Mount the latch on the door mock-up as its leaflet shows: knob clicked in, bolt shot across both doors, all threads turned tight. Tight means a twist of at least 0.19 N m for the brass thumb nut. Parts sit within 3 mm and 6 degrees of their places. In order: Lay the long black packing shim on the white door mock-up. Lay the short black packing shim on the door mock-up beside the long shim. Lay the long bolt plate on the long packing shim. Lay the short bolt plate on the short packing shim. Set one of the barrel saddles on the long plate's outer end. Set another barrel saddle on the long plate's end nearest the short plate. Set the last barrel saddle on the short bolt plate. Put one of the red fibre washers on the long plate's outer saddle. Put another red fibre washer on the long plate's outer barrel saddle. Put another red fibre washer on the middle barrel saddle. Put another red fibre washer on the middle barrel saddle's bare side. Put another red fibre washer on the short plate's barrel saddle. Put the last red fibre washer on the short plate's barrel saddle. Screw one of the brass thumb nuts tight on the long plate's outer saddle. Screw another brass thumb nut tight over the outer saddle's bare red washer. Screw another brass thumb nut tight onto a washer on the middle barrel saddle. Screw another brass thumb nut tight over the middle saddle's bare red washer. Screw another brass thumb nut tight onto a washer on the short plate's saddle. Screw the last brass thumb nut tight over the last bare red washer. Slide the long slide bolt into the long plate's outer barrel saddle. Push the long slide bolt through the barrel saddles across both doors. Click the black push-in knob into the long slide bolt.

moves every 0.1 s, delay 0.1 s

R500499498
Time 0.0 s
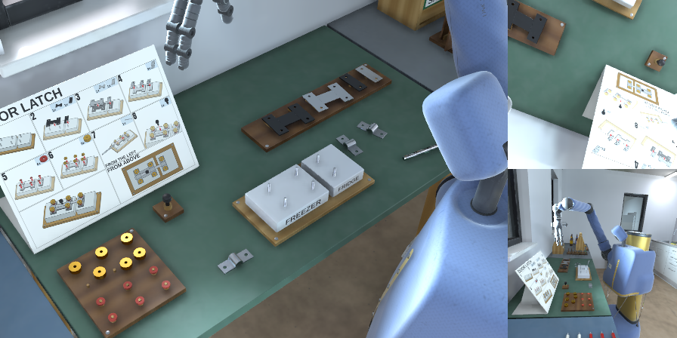C545 R475695540500600500448500415152t500408677i515590678m485590678e589615541

hold
hold
R501498499
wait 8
R500500498
Re498499506
hold
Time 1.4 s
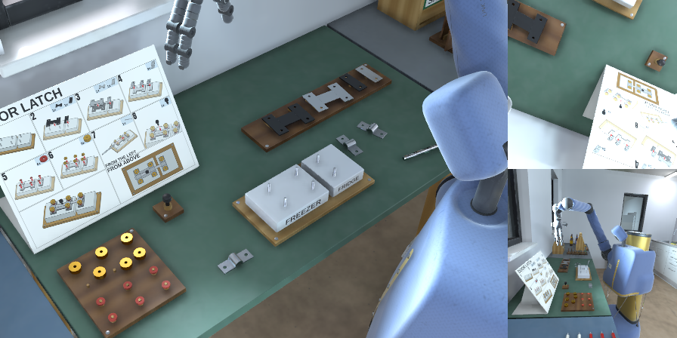C545 R475695540500600500448500415152t500408677i515590678m485590678e589615541

R501498499e499496508
Re499496509
Re499494510
R500500498e498495510
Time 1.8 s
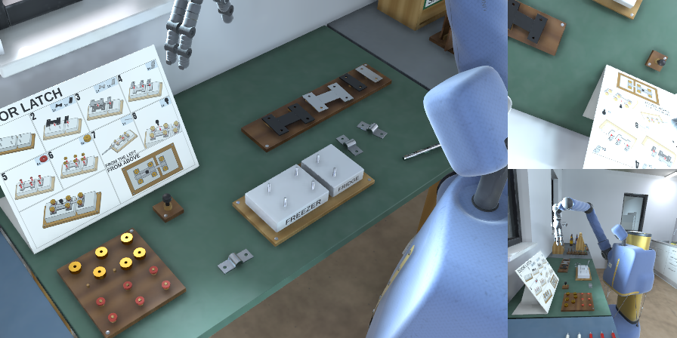C545 R475695540500600500448500415152t500408677i515590678m485590678e589613544

Re498495511
Re498494512
Re498494513
Re498493513
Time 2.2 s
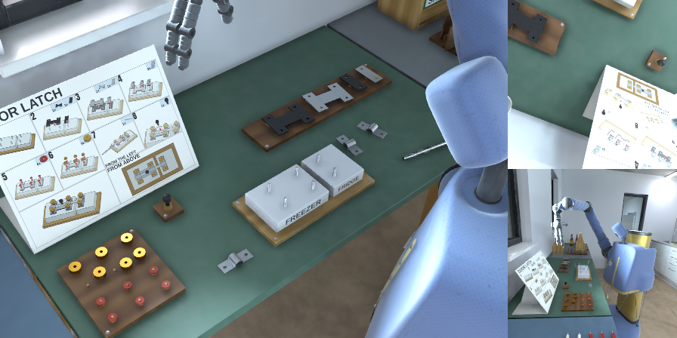C545 R475695540500600500448500415152t500408677i515590678m485590678e588609548

Re498492513
Re498491513
Re497491514
Re497491515
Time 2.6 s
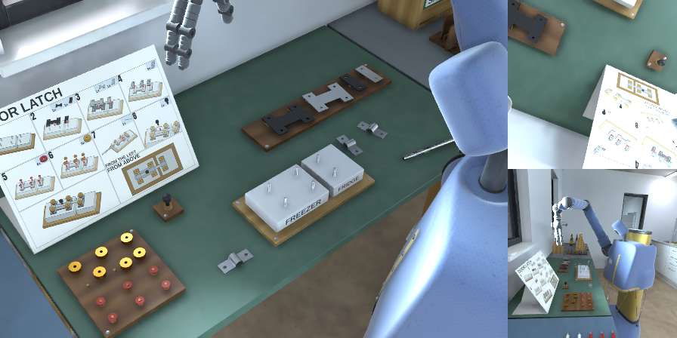C545 R475695540500600500448500415152t500408677i515590678m485590678e588605553

Re497491515
Re497490514
Re496490514
Re496489514
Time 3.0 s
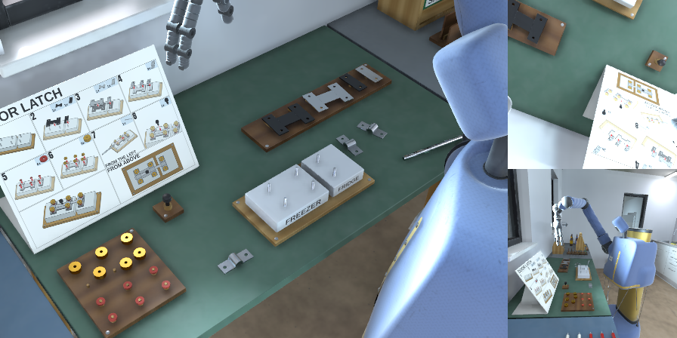C545 R475695540500600500448500415152t500408677i515590678m485590678e586600558

Re496489514
Re495489514
Re495489514
Re495489513
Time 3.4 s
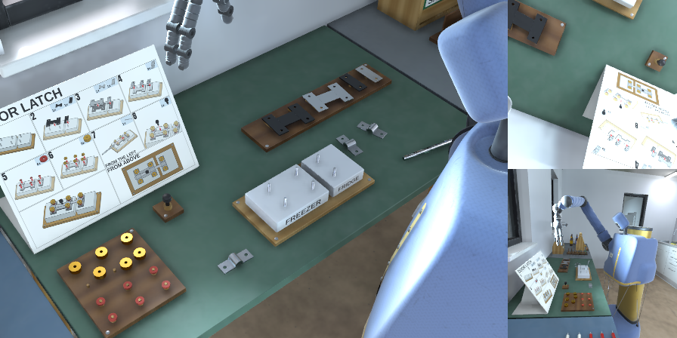C545 R475695540500600500448500415152t500408677i515590678m485590678e585595563

Re495489512
Re495489512
Re494489512
Re494489512
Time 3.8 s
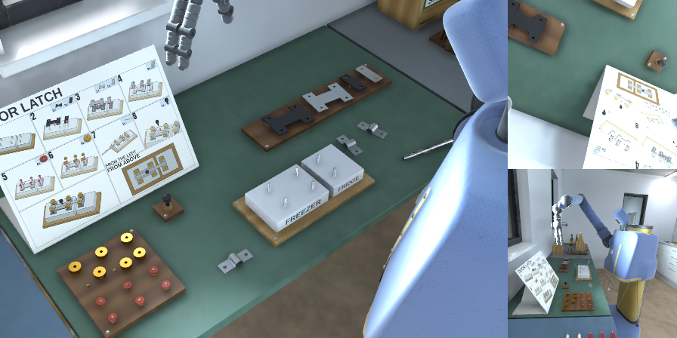C545 R475695540500600500448500415152t500408677i515590678m485590678e583590567

Re494489511
Re494489511
Re494490511
Re494490510
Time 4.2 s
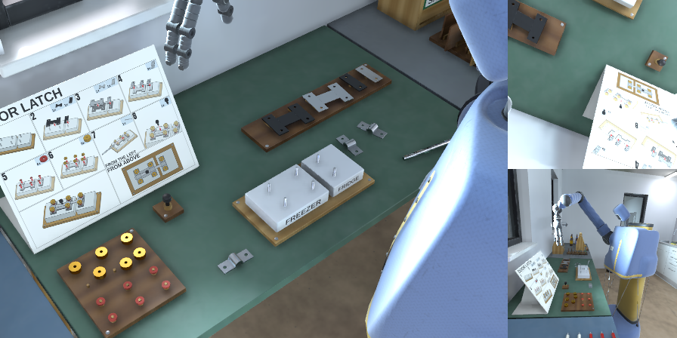C545 R475695540500600500448500415152t500408677i515590678m485590678e580584571

Re494490509
Re493490509
Re493490509
Re493490509
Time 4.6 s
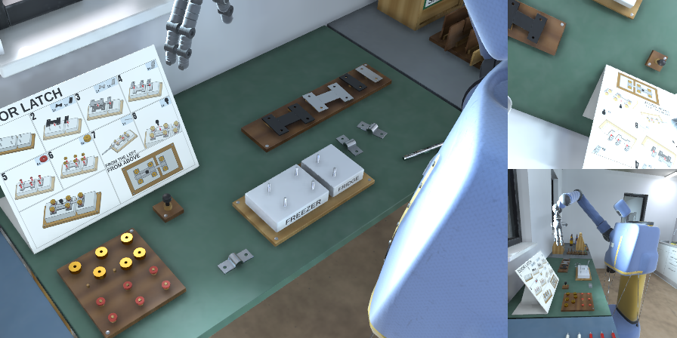C545 R475695540500600500448500415152t500408677i515590678m485590678e578579574

Re493490509
Re493490509
Re493490508
Re493490508
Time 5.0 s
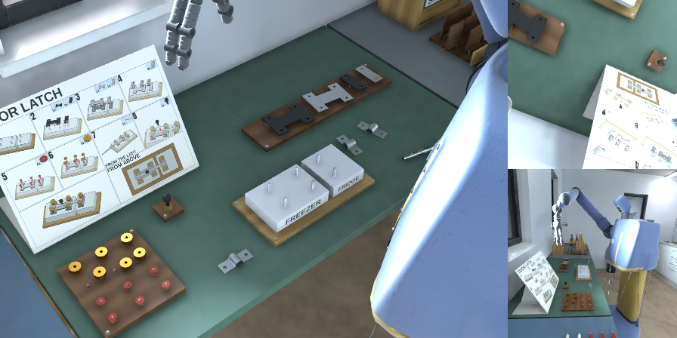C545 R475695540500600500448500415152t500408677i515590678m485590678e575574576

Re492490508
Re492490508
R500498499e492490508
Re492490508
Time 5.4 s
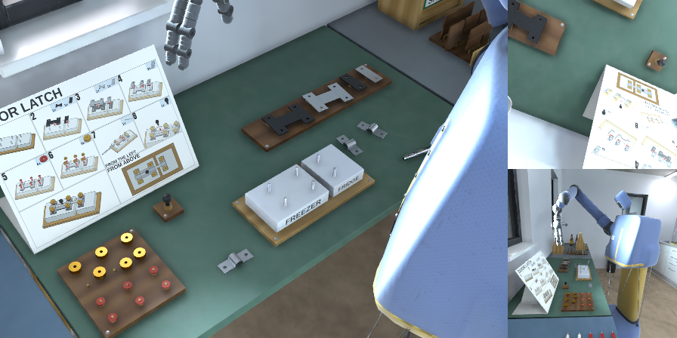C545 R475695540500600500448500415152t500408677i515590678m485590678e571569579

Re492490507
Re492491507
Re493492506
Re494493506
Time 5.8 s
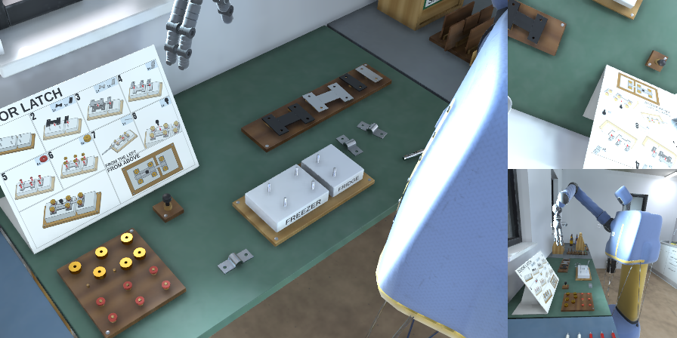C545 R475695540500600500448500415152t500408677i515590678m485590678e568564581

Re494494505
Re494495505
Re495495504
Re495496504
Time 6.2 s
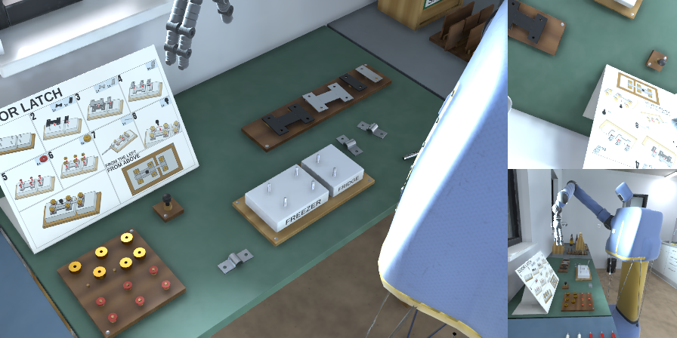C545 R475695540500600500448500415152t500408677i515590678m485590678e566561582

R501498498e496497504
Re496498504
Re497498503
Re497498503
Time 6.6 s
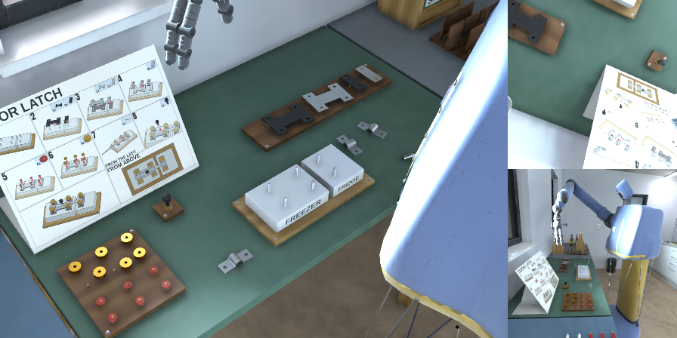C545 R475695540500600500448500415152t500408677i515590678m485590678e564559583

hold
Re498500503
hold
hold
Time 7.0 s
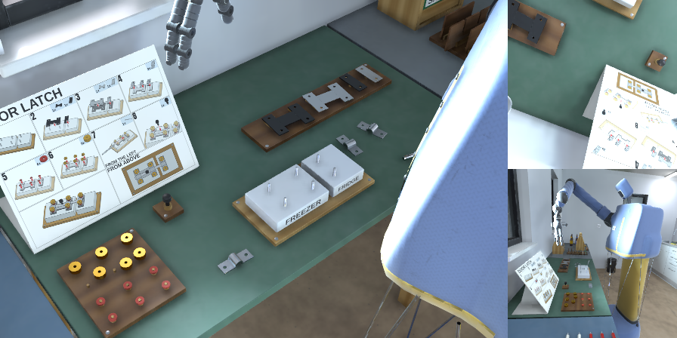C545 R475695540500600500448500415152t500408677i515590678m485590678e563558583

hold
hold
hold
Re498500502
hold
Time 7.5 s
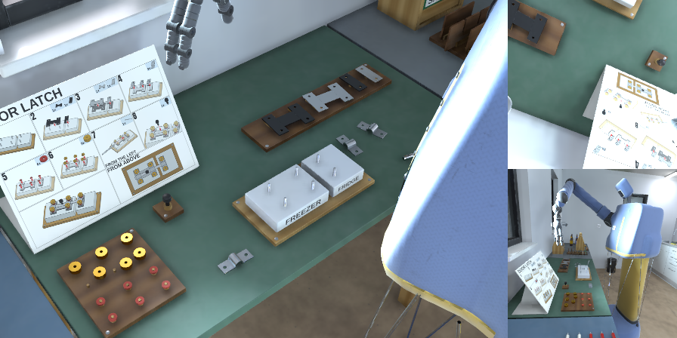C545 R475695540500600500448500415152t500408677i515590678m485590678e563558584

R500499498e496498503
Re494498504
Re493496504
Re493496504
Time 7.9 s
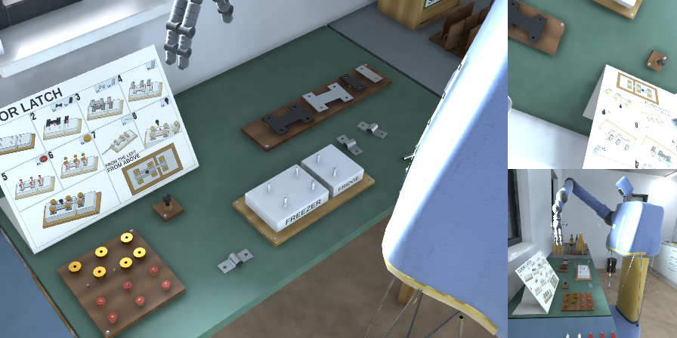C545 R475695540501600500448500415152t500408677i515590678m485590678e561556584

Re493494504
Re492494505
Re491494505
Re491494505
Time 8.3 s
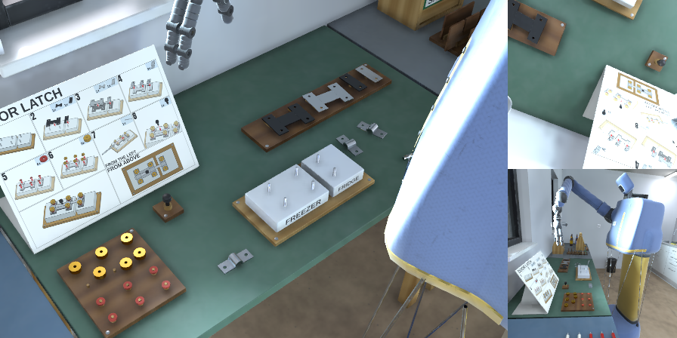C545 R475695540500600500448500415152t500408677i515590678m485590678e558553585

Re491494505
Re491494505
Re491493505
Re491493505
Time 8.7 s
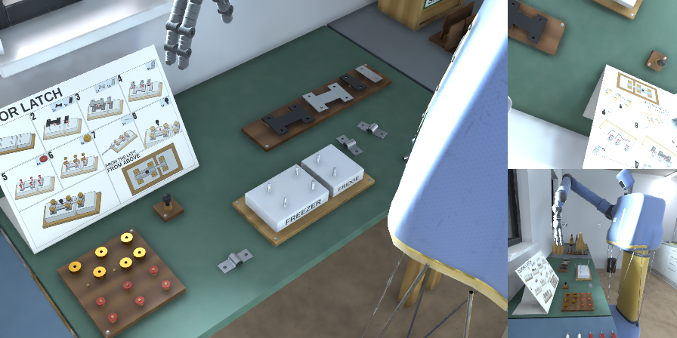C545 R475695540501600500448500415152t500408677i515590678m485590678e554549587

Re491493504
Re491494504
Re492495504
Re494496504
